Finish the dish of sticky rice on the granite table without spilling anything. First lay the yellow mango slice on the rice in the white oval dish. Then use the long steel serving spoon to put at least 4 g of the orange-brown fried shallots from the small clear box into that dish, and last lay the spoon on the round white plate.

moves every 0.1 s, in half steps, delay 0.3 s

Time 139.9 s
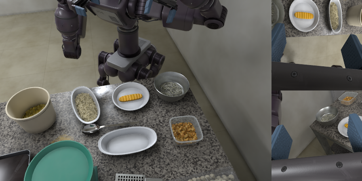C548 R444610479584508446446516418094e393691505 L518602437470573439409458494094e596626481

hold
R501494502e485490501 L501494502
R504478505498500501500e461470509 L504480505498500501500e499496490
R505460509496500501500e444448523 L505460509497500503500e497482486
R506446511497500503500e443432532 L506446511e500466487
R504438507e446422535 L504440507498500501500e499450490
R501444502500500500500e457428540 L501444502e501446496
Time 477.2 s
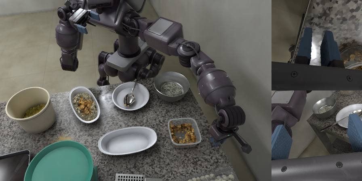C548 R442630475584507447447523419094e385711498 L580693347500600500407500462018e557644430

hold
hold
hold
hold
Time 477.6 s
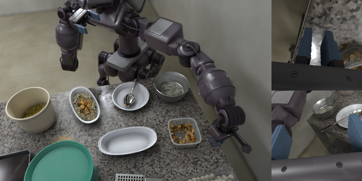C548 R442630475584507447447523419094e385711498 L580693347500600500407500462018e557644430

hold
hold
hold
hold
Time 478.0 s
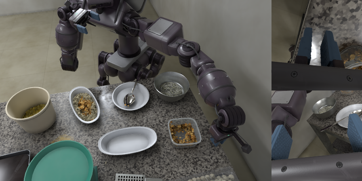C548 R442630475584507447447523419094e385711498 L580693347500600500407500462018e557644430

hold
hold
hold
hold
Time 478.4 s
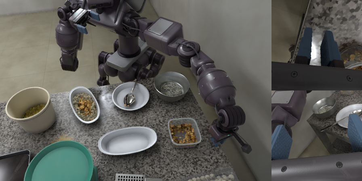C548 R442630475584507447447523419094e385711498 L580693347500600500407500462018e557644430

hold
hold
hold
hold
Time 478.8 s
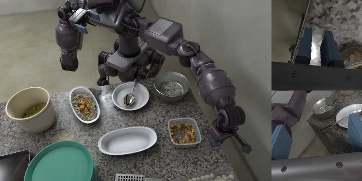C548 R442630475584507447447523419094e385711498 L580693347500600500407500462018e557644430

hold
hold
hold
hold
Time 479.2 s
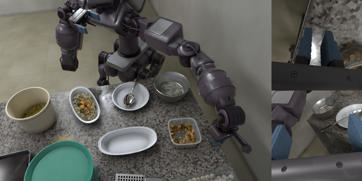C548 R442630475584507447447523419094e385711498 L580693347500600500407500462018e557644430

hold
hold
hold
hold
